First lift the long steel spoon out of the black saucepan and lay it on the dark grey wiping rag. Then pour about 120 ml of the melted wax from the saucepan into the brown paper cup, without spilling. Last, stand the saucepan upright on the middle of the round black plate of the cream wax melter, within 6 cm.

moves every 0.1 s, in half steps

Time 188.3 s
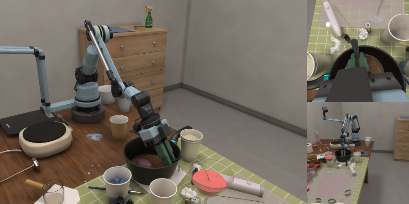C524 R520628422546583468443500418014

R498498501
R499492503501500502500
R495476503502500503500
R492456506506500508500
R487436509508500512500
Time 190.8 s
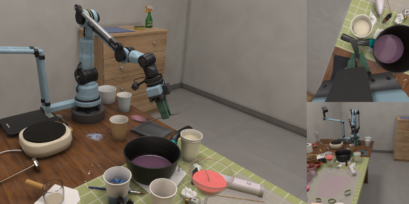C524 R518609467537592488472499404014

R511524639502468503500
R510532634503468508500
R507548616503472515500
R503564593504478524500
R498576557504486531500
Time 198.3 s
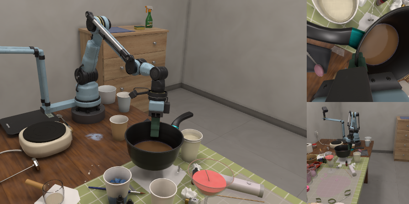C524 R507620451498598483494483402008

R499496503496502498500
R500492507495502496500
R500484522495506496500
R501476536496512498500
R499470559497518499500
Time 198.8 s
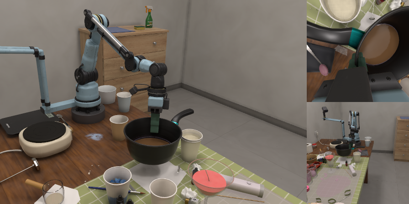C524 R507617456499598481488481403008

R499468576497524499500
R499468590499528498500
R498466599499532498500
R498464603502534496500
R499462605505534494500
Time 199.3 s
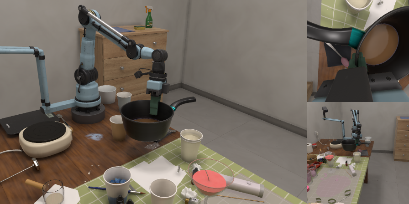C524 R506610478496598483463483409008

R503460603511532488500
R503460603513532484500
R503466600516532477500
R504470594516532474500
R504474583515528473500
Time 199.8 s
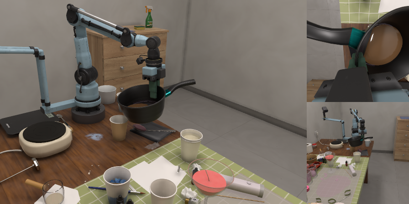C524 R507602502510599496438503421008

R505474567515522473500
R505476545513514474500
R504476527511508478500
R501480512507504483500
R501484504505502487500
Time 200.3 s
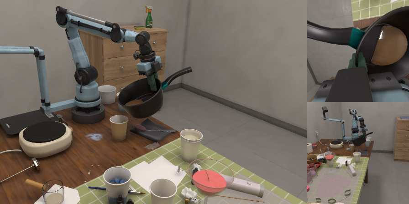C524 R507598511528596505434523429008

R501490502502500492500
R500492500
hold
R499496498498500501500
hold
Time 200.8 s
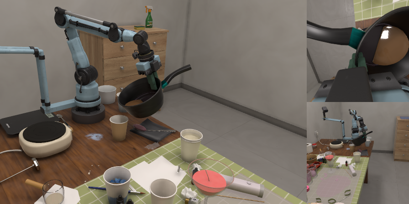C524 R508597511532595507435527429008

hold
hold
R497494499502500499500
R496492498504498495500
R491490494506498491500
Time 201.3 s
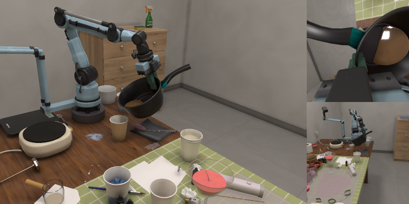C524 R507596511534594509436530430008

R487488492505500487500
R484486491506500484500
R483484490506500481500
R482484488508500480500
R481486486508502480500
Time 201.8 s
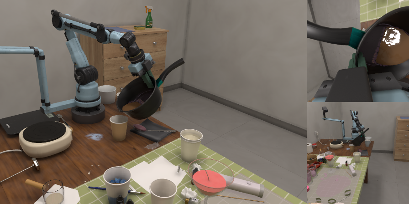C524 R504593509548586517442546433008

R479486488506502481500
R482484491506500484500
R485486493505500487500
R491488494503500491500
R492490496502500492500
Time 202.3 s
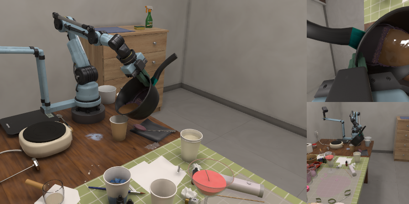C524 R500591507559578521448556436008

R495490496501500494500
R495494496501500494500
R496494498
R496496498501500497500
R496494498501500497500
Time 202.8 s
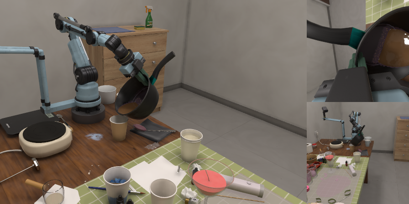C524 R499590506561575523450560437008

R496496498501500497500
R496496498501500497500
R498496497501500497500
R498494497499500496500
hold
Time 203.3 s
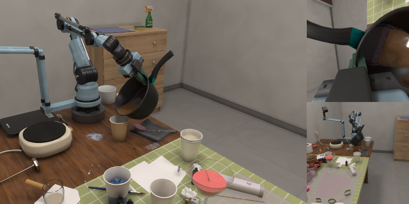C524 R499589506564573524452562438008

R496496498499500498500
R496496498501500497500
R496494498
R497494499499500496500
hold
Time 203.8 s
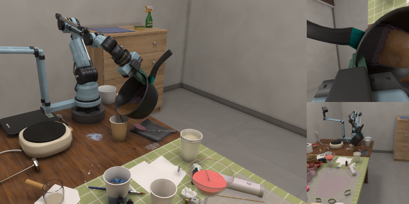C524 R498589506566571525454564439008

R497496499501500497500
R498496497501500497500
hold
R499496498501500497500
R497496499501500497500
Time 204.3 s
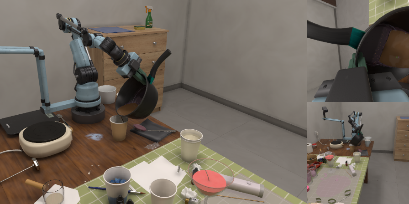C524 R498588506567569526455566440008

R497496499499500496500
R499496498499500496500
R499496498
R499496498501500497500
R497496499501500497500
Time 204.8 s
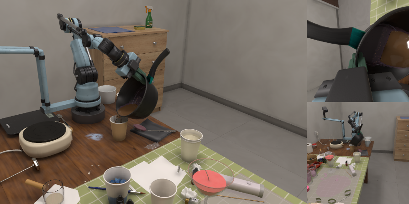C524 R498588505569567527457568440008

R496494498499500496500
R496494498499500496500
R496494498499500496500
R496496498502500496500
R495496496502500496500
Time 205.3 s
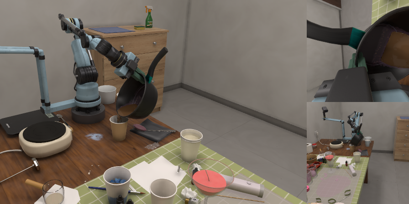C524 R497587505571564528460571442008

R495494496
R495494496499500496500
R496494498499500496500
R495496496501500494500
R493494497
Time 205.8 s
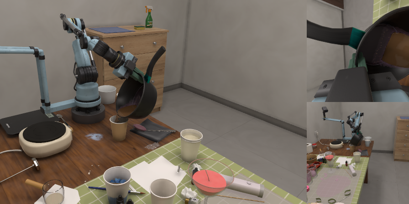C524 R496586504574561529462573443008

R493494497501500494500
R493494497501500494500
R495494496501500494500
R494494495499500496500
R493494497501500494500
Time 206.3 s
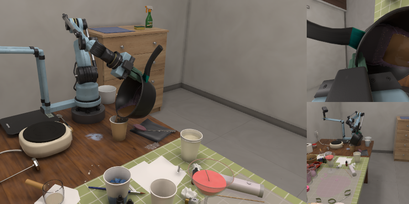C524 R494585504576558530465575444008

R493496497501500494500
R492496496501500494500
R492494496501500494500
R492494496501500494500
R493494497501500494500
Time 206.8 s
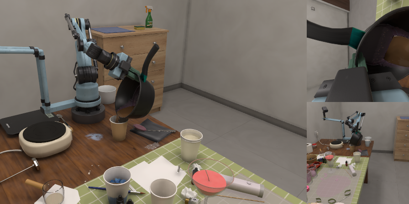C524 R493585503578554531468578446008

R495494496
R496496498501500497500
hold
hold
R499498498
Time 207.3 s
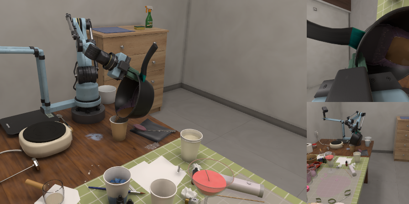C524 R492584503579552532470579446008

hold
R499498498499500498500
hold
R500498500
hold
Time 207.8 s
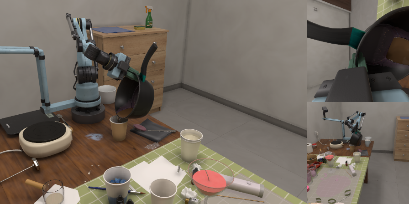C524 R492584503579552532470579446008

hold
hold
hold
R507502503498500504500
R515506507495500511500
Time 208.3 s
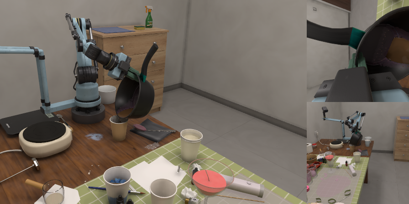C524 R493585503578554532468578446008

R525512512489500520500
R530518516485500527500
R533520516482500534500
R529518514480500538500
R522516511479500536500
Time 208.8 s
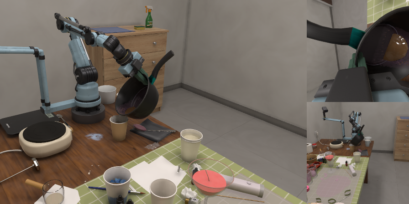C524 R500589507561576523450559437008

R517512507481500535500
R515512507480500538500
R516514506478500542500
R511524505475500544500
R504534502476500546500
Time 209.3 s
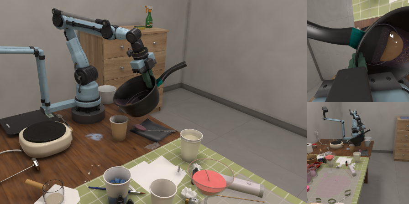C524 R503594508531595507435527429008

R484542494477502548500
R461544486477504548500
R433544473477506548500
R413542465479506546500
R399530460485508535500
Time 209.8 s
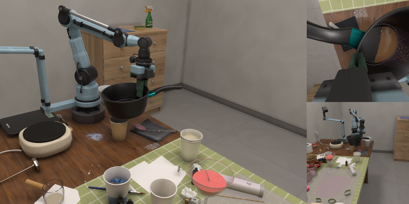C524 R492604504496600491429491430008

R393516457491510518500
R391504458496510505500
R391502458497510502500
R391500458499508503500
R393500457499510503500
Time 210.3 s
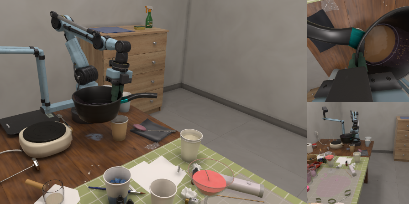C524 R467607494488599489425484436008

R393500457498510501500
R390500457497510502500
R390500457497508502500
R393500457498510504500
R394500456497510502500
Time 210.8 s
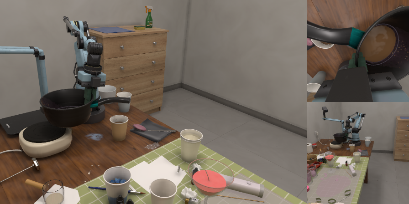C524 R439608483487599490419484443008

R397502460497510502500
R410508465497508502500
R426516471498506504500
R452524480
R471530486
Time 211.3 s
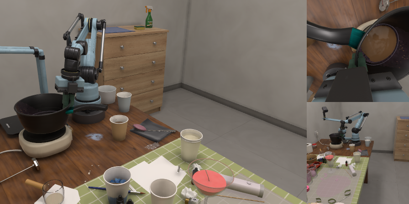C524 R422613476486599491417484447008

R487532492
R497528495
R501518497498502501500
R500510500
hold
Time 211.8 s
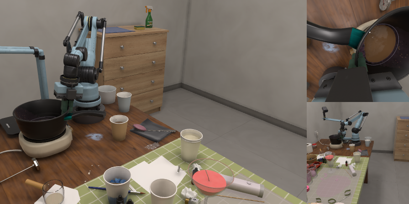C524 R421618475485598490416482448008

hold
hold
R500498500499500498500
hold
hold
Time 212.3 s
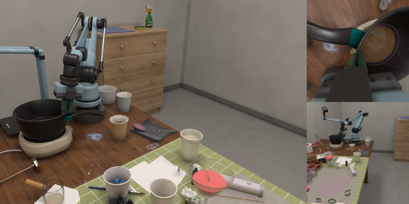C524 R421618475486598489416483448008

hold
hold
R500498500
hold
hold
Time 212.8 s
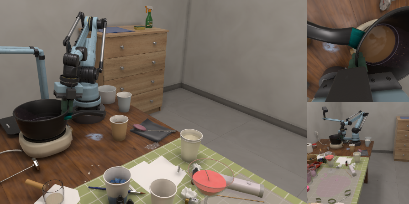C524 R421618475486598489416483448008

hold
R500500500500500500526
hold
hold
hold
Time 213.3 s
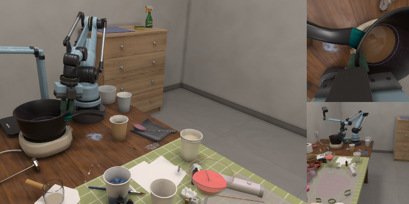C524 R421618475486598489416482448013

hold
hold
R500498500
R503492501501500502500
R505476504
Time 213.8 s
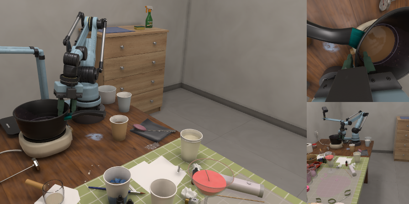C524 R421617475486598490416482448034

R509450506
R512426506501500502540
R513412505500500500540
R511412502496500501540
R506416488487500502540
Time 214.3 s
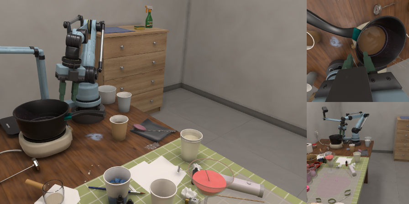C524 R423598476485598488417481448036

R501422473476500504540
R496424459469500504540
R493430459469500504537
R496450469475500503500
R497472482485500503500
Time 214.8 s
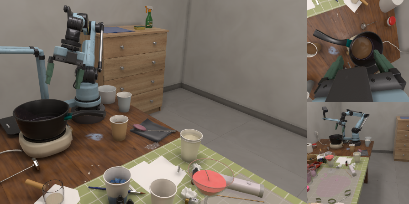C524 R423583468482593468417468454094

R500488493
R501496497
hold
hold
hold
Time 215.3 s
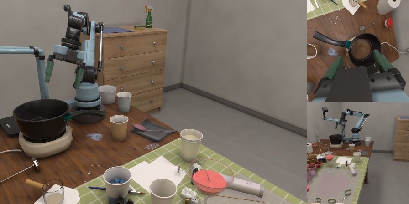C524 R423582468482592466417467454094

hold
hold
hold
hold
hold
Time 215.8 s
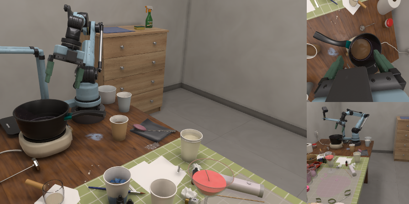C524 R423582468482592466417467454094

hold
hold
hold
hold
hold
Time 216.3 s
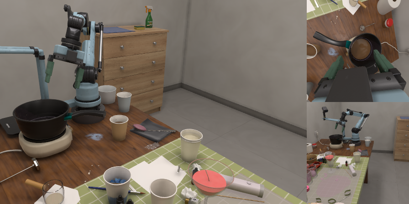C524 R423582468482592466417467454094

hold
hold
hold
hold
hold
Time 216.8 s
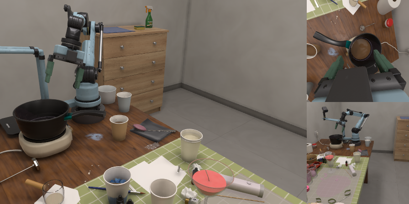C524 R423582468482592466417467454094

done
